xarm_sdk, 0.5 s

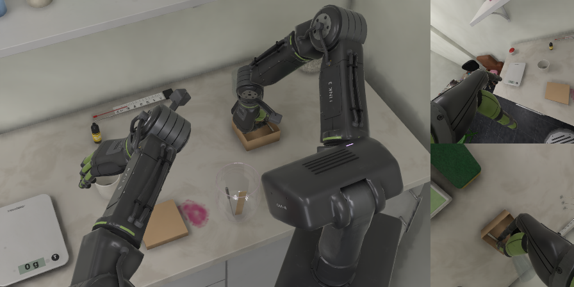R 310 -583 960, -30 -69 -65, 49 48 -73, 0, tips 15 39 124, 17 51 125, 7 45 63, -10 41 57, -22 41 51. L 423 -60 1275, 0 0 -100, -100 0 0, 96, tips 15 12 123, 21 -106 124, 4 -106 125, -13 -107 122, -28 -104 102. Camera 16 501 2148, 25 -61 -75, -93 -37 -1
right.set_servo_cartesian([310.0, -583.1, 960.2, -131.8, 11.3, 146.7])
right.set_gripper_position(0)
right.move_thumb(15.0, 38.6, 123.9)
right.move_index(16.6, 51.2, 125.3)
right.move_middle(6.6, 45.1, 62.7)
right.move_ring(-9.9, 41.3, 56.9)
right.move_little(-21.7, 41.5, 51.4)
left.set_servo_cartesian([423.1, -60.3, 1274.5, 179.9, 0.1, -90.0])
left.set_gripper_position(850)
left.move_thumb(15.0, 11.9, 123.1)
left.move_index(21.1, -105.6, 124.2)
left.move_middle(4.0, -106.2, 125.3)
left.move_ring(-12.6, -106.9, 121.5)
left.move_little(-28.2, -104.4, 102.2)

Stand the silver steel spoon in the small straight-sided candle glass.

right.set_servo_cartesian([306.8, -577.8, 993.4, -136.2, 11.8, 138.0])
right.set_gripper_position(2)
right.move_thumb(15.9, 46.1, 120.9)
right.move_index(18.4, 42.7, 122.0)
right.move_middle(6.6, 45.2, 62.6)
right.move_ring(-10.0, 42.2, 56.0)
right.move_little(-21.0, 40.6, 51.9)
left.set_servo_cartesian([422.6, -59.8, 1274.8, 179.9, 0.1, -90.0])
